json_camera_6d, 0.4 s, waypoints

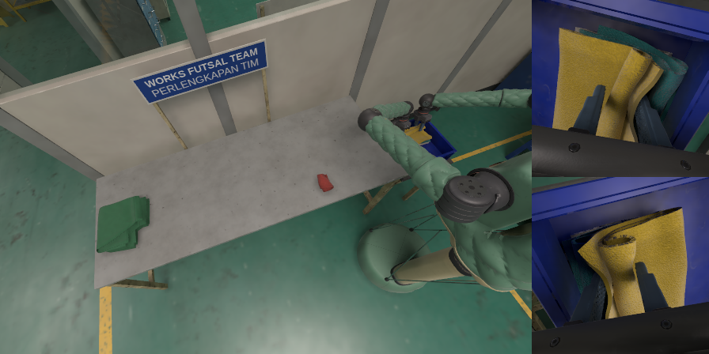R 1073 -347 1628, 18 69 70, 28 64 -71, 36. L 929 -296 1618, 19 69 70, -29 -64 71, 36. Base. Camera 2160, -9 -46 -88
{"right": {"position": [1.073, -0.347, 1.628], "rotation": [0.942, -0.328, 0.076, 0.282, 0.645, -0.710], "gripper": 0.036}, "left": {"position": [0.929, -0.296, 1.618], "rotation": [-0.939, 0.335, -0.078, -0.287, -0.642, 0.711], "gripper": 0.036}, "base": [0.000, 0.000, 0.000]}

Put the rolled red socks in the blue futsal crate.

{"right": {"position": [1.064, -0.380, 1.599], "rotation": [0.942, -0.327, 0.077, 0.315, 0.778, -0.543], "gripper": 0.036}, "left": {"position": [0.920, -0.330, 1.588], "rotation": [-0.939, 0.336, -0.075, -0.321, -0.774, 0.546], "gripper": 0.036}, "base": [0.000, 0.000, 0.000]}
